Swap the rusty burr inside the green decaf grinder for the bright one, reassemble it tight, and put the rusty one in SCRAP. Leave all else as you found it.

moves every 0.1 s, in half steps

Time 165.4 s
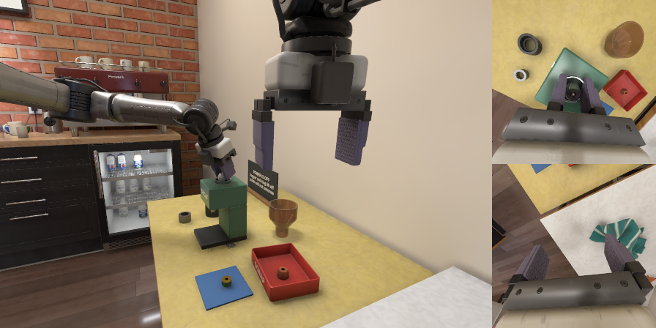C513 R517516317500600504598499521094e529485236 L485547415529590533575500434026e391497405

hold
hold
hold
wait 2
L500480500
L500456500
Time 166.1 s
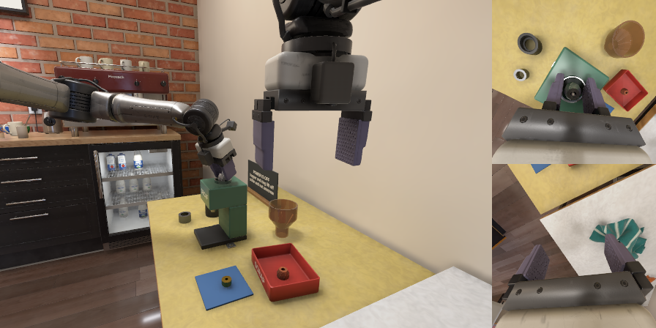C513 R517516317500600504598499521094e529485236 L485546415529590533575500434034e391497405

L500438494498498501500
L502436480497496503500
L505456450494490506500
L510484419490482507500
L512510398486478509500
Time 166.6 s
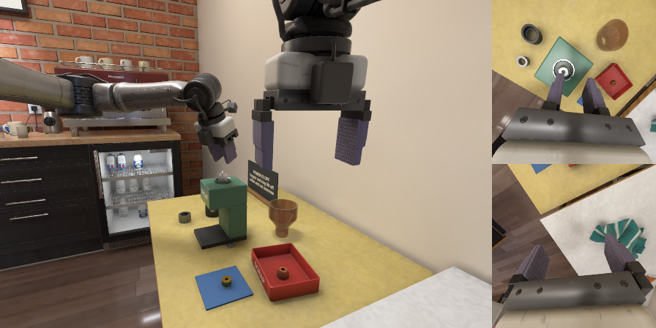C513 R517516317500600504598499521094e529485236 L486533404523592531580500440034e395495405

L511530394485478511500
L509552403483478512500e556526493
L510570413482478510500
L508584426482478508500
L505596436482478508500
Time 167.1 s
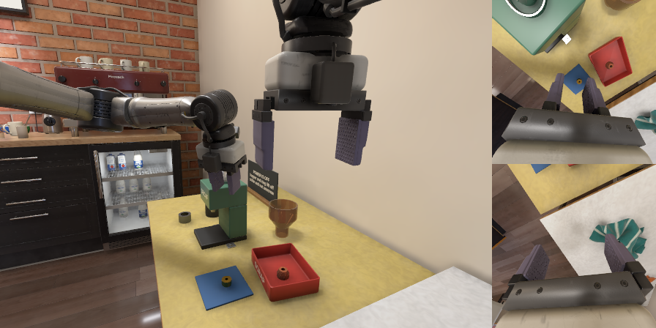C513 R517516317500600504598499521094e529485236 L489549379509598519591500458034e409504402

L505600442481478506500
L505598444481478506500
L505598444481478506500
L506594446482480504500
L505574456488486502500
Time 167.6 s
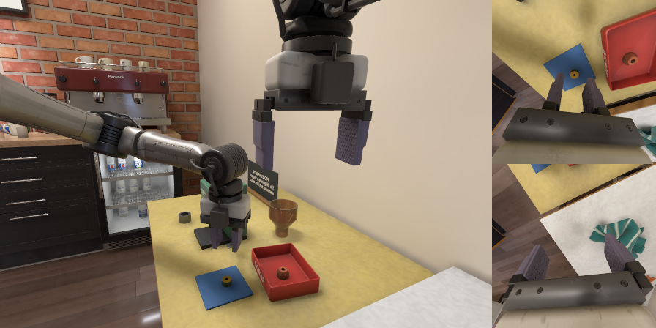C513 R517516317500600504598499521094e529485236 L490575364501600503597500477034e416519396

L504552472494492502500
L502526487498496501500
hold
hold
hold
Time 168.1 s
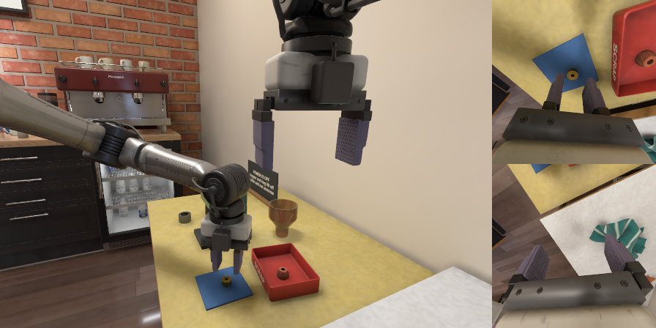C513 R517516317500600504598499521094e529485236 L490582360500600500598500481034e417523394

hold
hold
L500500500
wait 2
L497512499
L497526497
L497536497e503508495
L499538496500500500466
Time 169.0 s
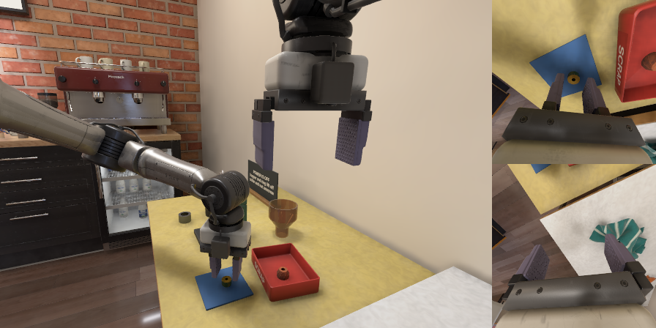C513 R517516317500600504598499521094e529485236 L490587360500600500598500481034e417524393

L500532500
L500524500
hold
hold
L500500500
